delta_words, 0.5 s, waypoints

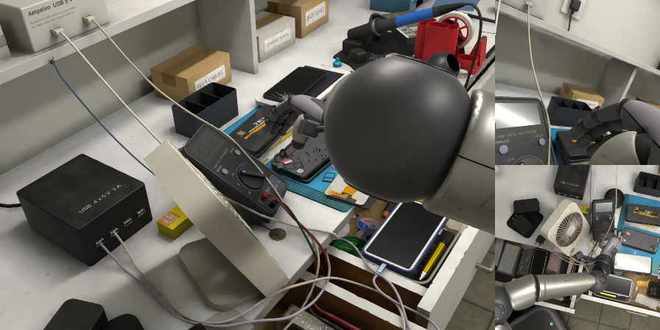R 12 412 647, -59 79 17, -19 -34 92, 41, tips 13 13 105, 17 67 105, 3 66 105, -10 66 102. Camera 547, -4 57 82, 100 7 0

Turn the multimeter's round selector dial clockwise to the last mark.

R right 15 up 23 near 5 tipaway 0 open 1t500499500i500501500m500500500r500501500
